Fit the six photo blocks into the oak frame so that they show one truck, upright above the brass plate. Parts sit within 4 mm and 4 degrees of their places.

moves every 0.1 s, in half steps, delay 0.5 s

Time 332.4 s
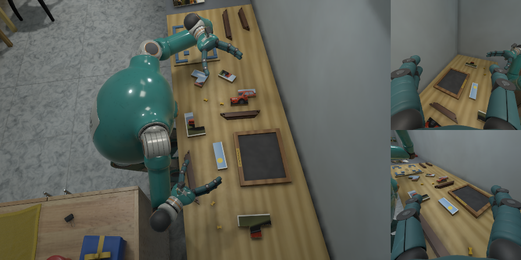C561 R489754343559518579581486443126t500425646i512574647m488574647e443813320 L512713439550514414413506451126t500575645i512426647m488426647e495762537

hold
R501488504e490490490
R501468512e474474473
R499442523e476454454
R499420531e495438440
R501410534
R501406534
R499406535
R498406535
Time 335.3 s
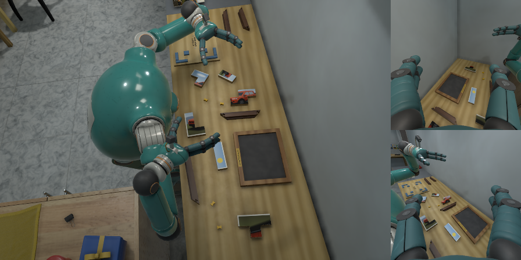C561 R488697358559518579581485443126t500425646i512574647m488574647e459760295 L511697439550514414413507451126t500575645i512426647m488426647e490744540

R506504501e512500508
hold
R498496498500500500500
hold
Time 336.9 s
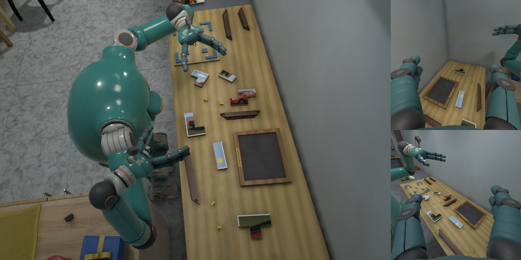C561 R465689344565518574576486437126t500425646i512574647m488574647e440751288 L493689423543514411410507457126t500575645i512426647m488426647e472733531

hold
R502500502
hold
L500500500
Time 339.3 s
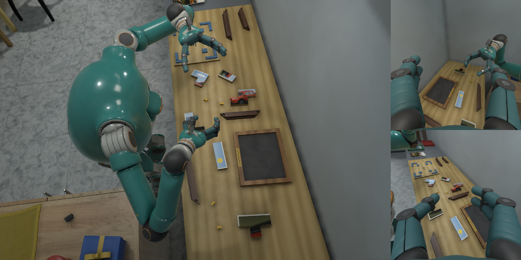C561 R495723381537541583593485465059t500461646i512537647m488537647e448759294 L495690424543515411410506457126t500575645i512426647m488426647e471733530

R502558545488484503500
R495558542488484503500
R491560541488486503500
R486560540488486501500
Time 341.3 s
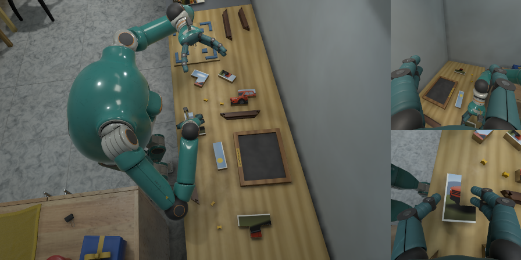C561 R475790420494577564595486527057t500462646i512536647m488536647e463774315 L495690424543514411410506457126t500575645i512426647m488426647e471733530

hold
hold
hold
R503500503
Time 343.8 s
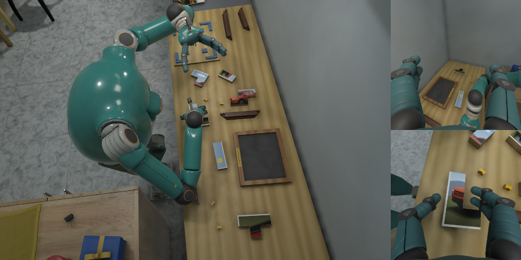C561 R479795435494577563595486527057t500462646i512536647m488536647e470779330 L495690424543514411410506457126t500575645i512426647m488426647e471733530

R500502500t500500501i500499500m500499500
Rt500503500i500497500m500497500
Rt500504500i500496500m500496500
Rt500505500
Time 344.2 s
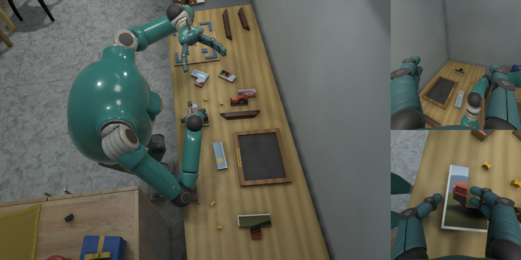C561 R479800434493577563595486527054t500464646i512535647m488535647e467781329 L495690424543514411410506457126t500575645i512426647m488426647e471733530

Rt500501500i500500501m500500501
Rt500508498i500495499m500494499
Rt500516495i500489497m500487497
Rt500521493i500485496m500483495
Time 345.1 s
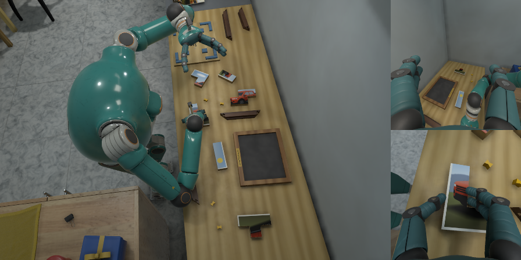C561 R479801434493577563595486527035t500474645i512524645m488529647e467782329 L495690424543514411410506457126t500575645i512426647m488426647e471733530

R500492500t500502500i500507502m500492499
R500482500t500501500m500493499
R503470497500504500500i500504501m500494499
R511462494500508500500t500501500m500495499
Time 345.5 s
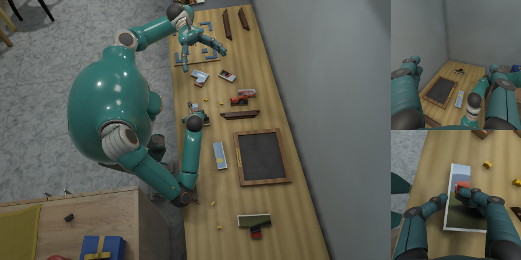C561 R479801434494577563595486527029t500476644i512515643m488531647e467782329 L495690424543514411410506457126t500575645i512426647m488426647e471733530

R524458487498516500500i500503500
R536460480498526500500
R552470474500538500500t500501499m500496499e495496489
R563482468500546500500t500502499m500495499
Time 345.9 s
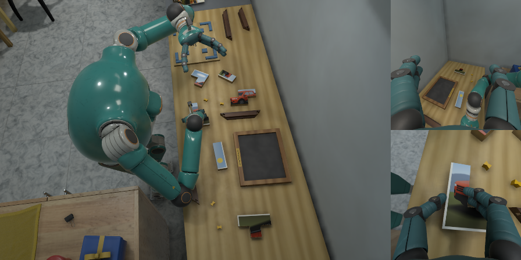C561 R479799434493577563595486527035t500474646i512522646m488530647e467781329 L495690424543514411410506457126t500575645i512426647m488426647e471733530

R568492463500552500500t500505499i500498500m500493499
R571498462500554500500t500508498i500496499m500491498
R573500461500554500500t500511497i500493499m500489498
R574500463498556500500t500509497i500496499
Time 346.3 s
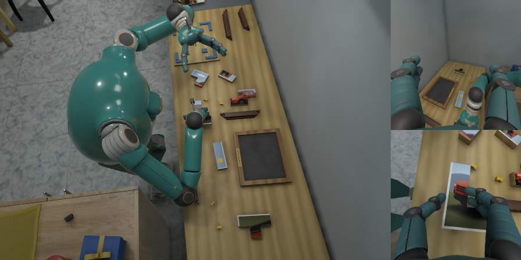C561 R484791432501578563598486515038t500472646i512525646m488529647e470777328 L495690424543514411410506457126t500575645i512426647m488426647e471733530

R574502463498556500500t500507498m500491498e500512516
R574500463500554498500t500504499i500502500m500492498e503512522
R574500463500554498500t500503500i500503501m500493499e509508523
R576500463498556498500t500502500i500504501m500494499e514502528
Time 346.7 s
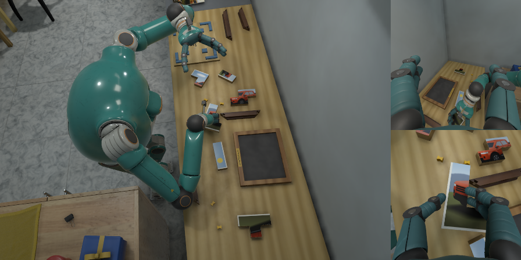C561 R499788424524578558597487477036t500473646i512524646m488529647e468778325 L495690424543514411410506457126t500575645i512426647m488426647e471733530

R574502465498554500500e526488523
R572506466498554500500t500502500m500495499e539466508
R568510467500550500500e543456501
R561510470500544498500e539456500
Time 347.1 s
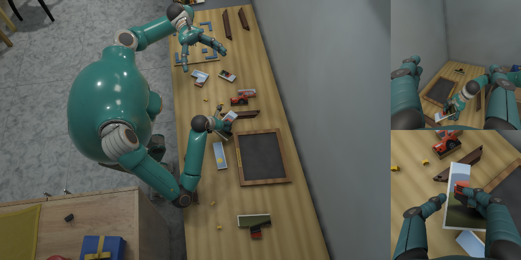C561 R516789416546578543579487440034t500474645i512520645m488529647e468780328 L495690424543514411410506457126t500575645i512426647m488426647e471733530

R546512476500534500500t500503499e531464503
R533510482500524500500i500501500m500496499e523472501
R517510492500514500500t500502499e514480499
R507506496t500503499e509484496
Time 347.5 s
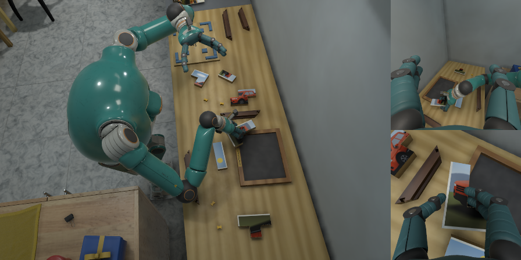C561 R533789407559578521548487413037t500472646i512524646m488529647e473777332 L495690424543514411410506457126t500575645i512426647m488426647e471733530

R502502500t500505499i500499500m500493498e507486494
Rt500508498i500497499m500491498e505486495
R500500500500500500500t500509498i500496499
Rt500508498
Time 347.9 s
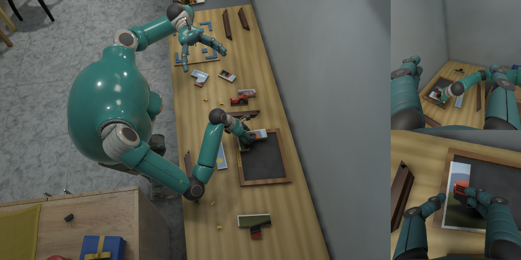C561 R544791402563578504523487404037t500472646i512524646m488529647e480769332 L495690424543514411410506457126t500575645i512426647m488426647e472733530

Rt500506498i500499500m500492498
Rt500504499i500501501m500493499
Rt500503500i500502501m500494499
Rt500502500i500502501
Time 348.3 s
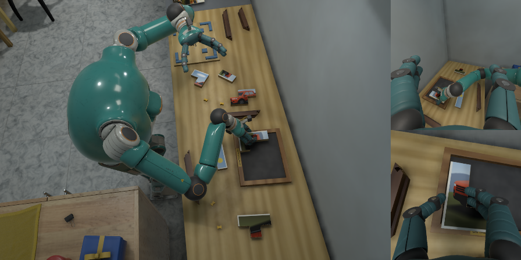C561 R545792401563578503521486403036t500473646i512524646m488528647e482766331 L495690424543514411410506457126t500575645i512426647m488426647e471733530

Rm500495499
R500494500i500502500
R500490500t500502499m500496499
R502490502499500504500i500502500
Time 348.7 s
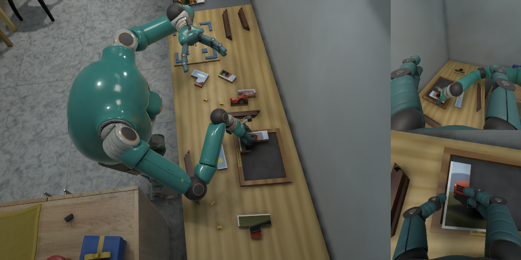C561 R545793401563578503521486403035t500473645i512522645m488529647e482765331 L495690424543514411410506457126t500575645i512426647m488426647e471733530

R505494503498500509500
R507494503498500511500t500505499i500499500m500494499
R507492503498500511500t500508498i500496499m500491498
Rt500510498i500495499m500490498
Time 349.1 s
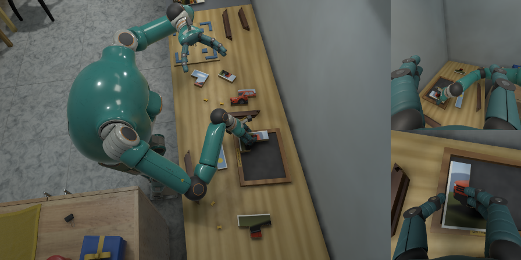C561 R545792401563578503521486403037t500472646i512523646m488529647e482765331 L495690424543514411410506457126t500575645i512426647m488426647e471733530

Rt500508498
Rt500506499i500499500m500492498
Rt500504499i500502500m500493498
Rt500502500i500503501m500494499
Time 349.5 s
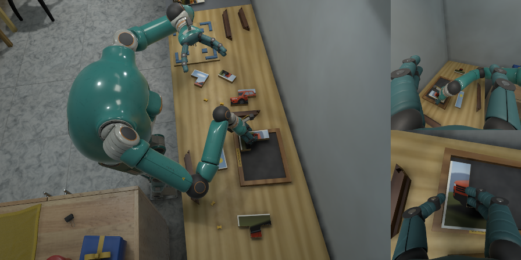C561 R545791401559581502522486403038t500472646i512525646m488529647e484763333 L495690424543514411410506457126t500575645i512426647m488426647e471733530

Ri500503501
R500500500500500502500t500502500i500503501m500495499
R500504500499500504500t500502499m500496499
R500508502497500505500
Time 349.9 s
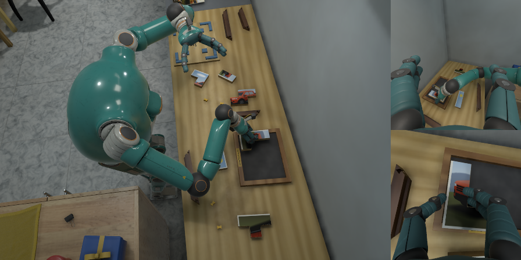C561 R546790402557582501522486403034t500474646i512521645m488529647e485762334 L495690424543514411410506457126t500575645i512426647m488426647e471733530

R500514502t500502499
R500516500498500502500t500503499m500495499
R500514500t500506498i500498499m500493498
R500512500t500507498i500497499m500492498
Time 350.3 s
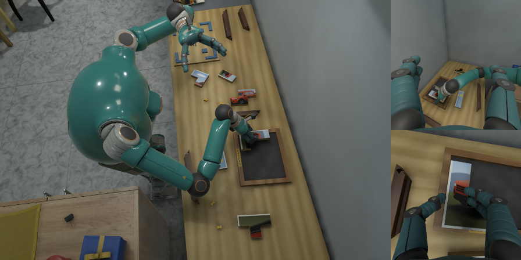C561 R546790402556583501522487403037t500472646i512524646m488529647e485762334 L495690424543514411410506457126t500575645i512426647m488426647e471733530

R500514500t500507498i500497499m500491498
R500514500t500508498i500497499
R497510503m500490498
R495506503t500507499i500499500m500491498
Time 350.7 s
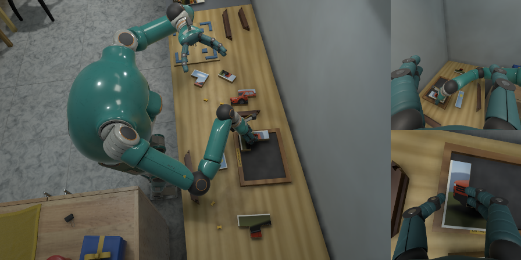C561 R546792402554584500522486404038t500472646i512525647m488529647e485763335 L495690424543514411410506457126t500575645i512426647m488426647e471733530

Rt500506499m500492498
Rt500505499i500501500
Rt500504499m500493498
Ri500502501m500494499
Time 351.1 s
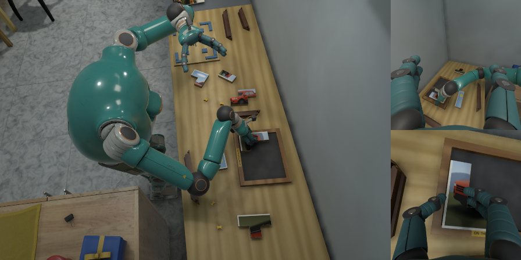C561 R546796402554584500522486404035t500473645i512522645m488529647e485764335 L495690424543514411410506457126t500575645i512426647m488426647e471733530

Rt500502499m500495499
Rt500501500i500499500m500498500
Rt500499500i500499499m500501500
Rt500498500i500501499m500502500
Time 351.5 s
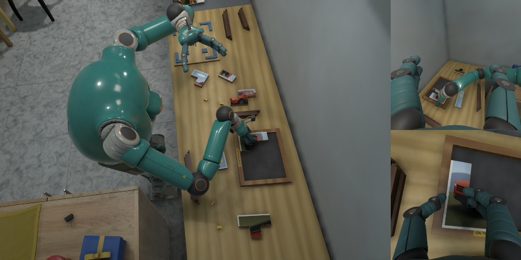C561 R545796402554584500522486404035t500473645i512521645m488529647e484764335 L495690424543514411410506457126t500575645i512426647m488426647e471733530

Rt500497500i500504500m500503500
Rt500494500i500509501m500506500
Rt500494500i500509501m500503500
Ri500507501
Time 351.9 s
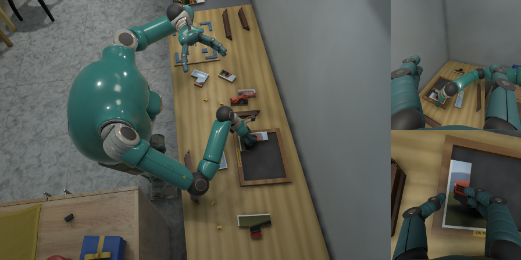C561 R545796402554584500522486404036t500472646i512522646m488529647e484764335 L495690424543514411410506457126t500575645i512426647m488426647e471733530

Rt500497500i500505501
hold
Rt500498500
hold
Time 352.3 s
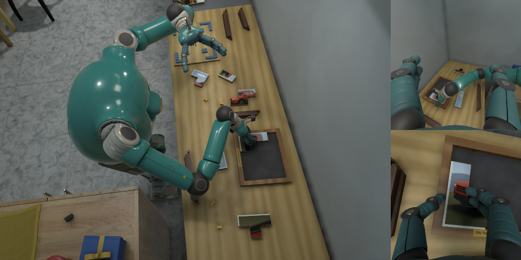C561 R545796402554584500522486404045t500468646i512527646m488534647e484764335 L495690424543514411410506457126t500575645i512426647m488426647e471733530

hold
R500496500
R500490502
R499482504500498500500
R492476512500496500500t500496500i500505500m500504500e510482500
R483474526502492498500t500488500i500513500m500512500e513484505
R474476541502488498500t500481500i500520500m500520500
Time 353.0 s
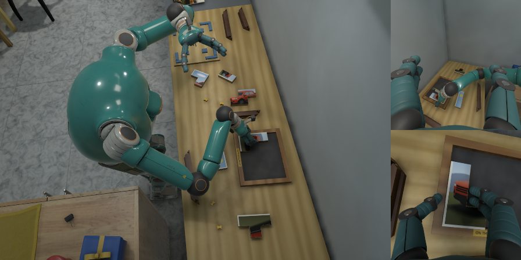C561 R545796402554584500522486404052t500465645i512534647m488534647e484764335 L495690424543514411410506457126t500575645i512426647m488426647e471733530

R462482560502484498500t500480500i500520500m500521500e515488521
R453484574503480495500i500514499m500514499e518480527
R445492584503476495500
R441500587503474495500
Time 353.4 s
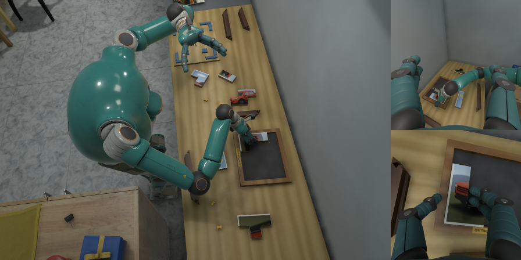C561 R544793404554584501524486404054t500463645i512535647m488535647e486762335 L495690424543514411410506457126t500575645i512426647m488426647e471733530

R442500589505474495500
R442500589505474495500
R442500589505474495500
R442500589507474494500
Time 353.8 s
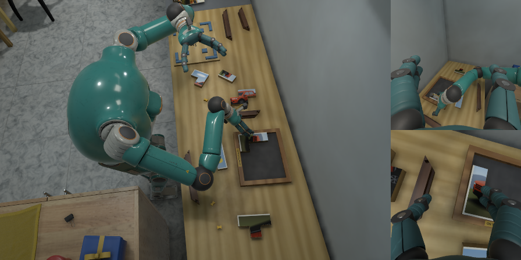C561 R537788416556583509534486407098t500442646i512556647m488557647e489759339 L495690424543514411410506457126t500575645i512426647m488426647e471733530

R444500588507474496500
R444500588505474497500e497512560
R444500588505474497500
R442500589507474496500
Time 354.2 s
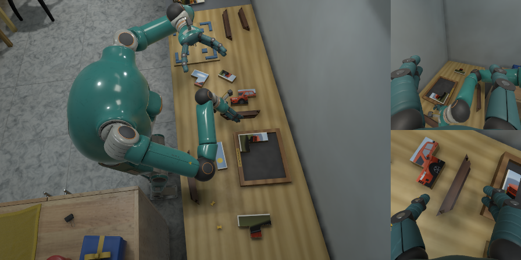C561 R524788435556580522551487415102t500440646i512559646m488559647e491761350 L495690424543514411410506457126t500575645i512426647m488426647e471733530

R444500588507476496500
R444500588508474498500
R444502588508474498500
R445506586508474498500
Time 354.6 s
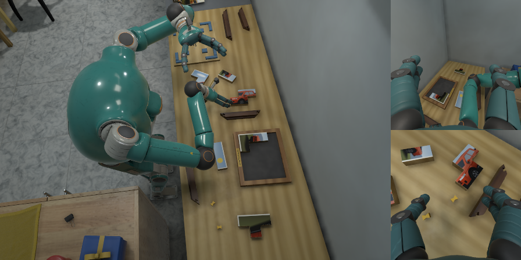C561 R511788455553577536567488426102t500440646i512559646m488559647e491763362 L495690424543514411410506457126t500575645i512426647m488426647e471733530

R450510579506476499500e480508549
R455516567506480499500
R466518550506486499500
R477516536504490499500
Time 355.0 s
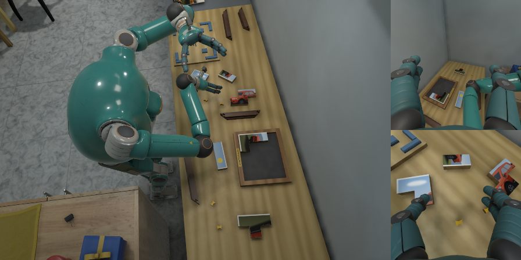C561 R498788475547574549579490440102t500440646i512559646m488559647e489764376 L495690424543514411410506457126t500575645i512426647m488426647e472733530

R488512519502494500500
R495508507
hold
R498502500
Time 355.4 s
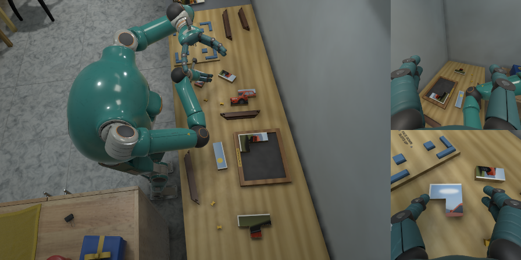C561 R488790491539571559588491453102t500440646i512559646m488559647e485765387 L495690424543514411410506457126t500575645i512426647m488426647e471733530

hold
R500500500500498500500
hold
hold
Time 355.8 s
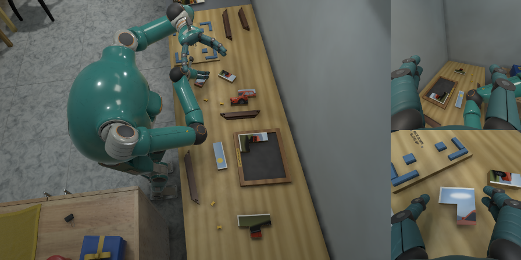C561 R483793498535569563591491459102t500440646i512559646m488559647e483766390 L495690424543514411410506457126t500575645i512426647m488426647e471733530

hold
R506512501
R511524502
R508530500500498500500
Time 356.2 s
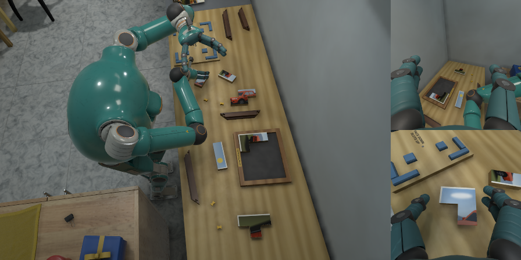C561 R483794498535569563591491459102t500440646i512559646m488559647e483766390 L495690424543514411410506457126t500575645i512426647m488426647e471733530

R504526499t500504500i500496500m500496500
R500520500t500508501i500495501m500495501
R500514500t500503500i500497500m500497500
Rt500506501i500495501m500495501
Rt500499500i500500499m500500499
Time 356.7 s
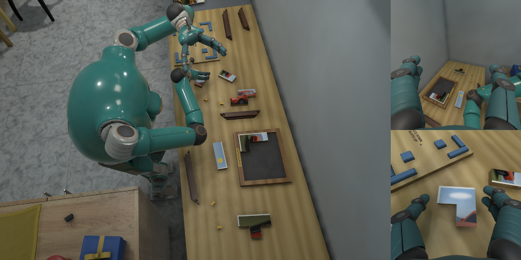C561 R484796498535569563591491460102t500440646i512559646m488559647e483766389 L495690424543514411410506457126t500575645i512426647m488426647e471733530

R500500500t500502500i500496500m500496500
Rt500499499i500498500m500498500
Rt500503499i500495500m500495500
Rt500503500
